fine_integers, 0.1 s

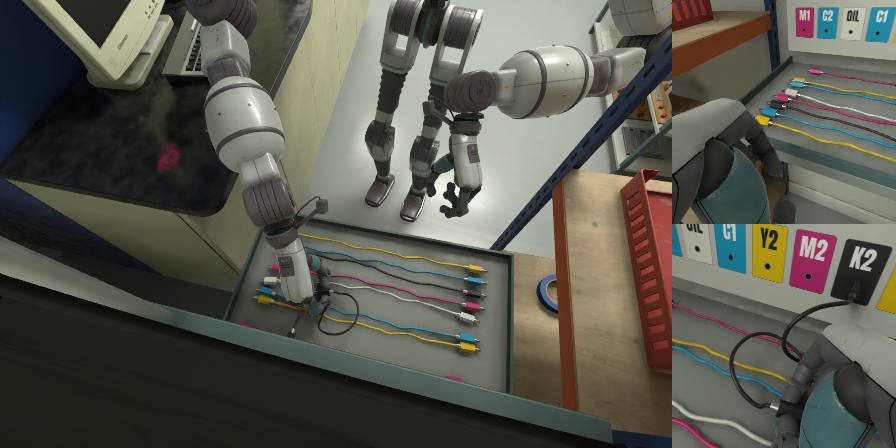R 803 104 807, -15 38 -91, 94 35 -1, 1, tips 24 42 132, 27 71 136, 8 55 79. L 494 239 843, 38 -26 -89, -57 -82 -1, 17, tips 24 -32 133, 25 -84 135, 9 -55 93. Base. Camera 947 270 1539, -38 -28 -88, -48 88 -7
80283,10423,80736,-15845,-22810,-3247,95,2386,4196,13241,2724,7140,13552,843,5522,7864,49421,23943,84289,27957,-8769,6794,1707,2441,-3181,13297,2544,-8401,13521,870,-5454,9325,0,0,0

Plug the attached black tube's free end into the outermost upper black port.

80283,10424,80536,-15847,-22812,-3247,29,2538,5156,12853,2891,6261,13105,843,5524,7854,49425,23946,84300,27959,-8770,6799,1707,2447,-3196,13290,2537,-8394,13525,870,-5456,9337,11,-7,-1
